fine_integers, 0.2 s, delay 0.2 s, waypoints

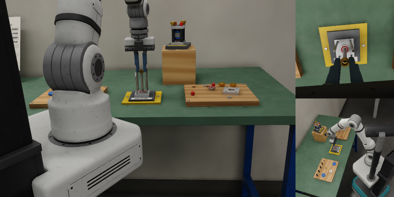R 504 186 124, 0 0 -100, 56 -83 0, 17. Base. Camera -334 -543 383, 72 61 -33, 63 -78 -4
50410,18605,12444,-30015,-9261,-79,1655,0,0,0

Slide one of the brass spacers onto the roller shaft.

50427,18612,11904,-29998,-9335,116,0,15,-1,1
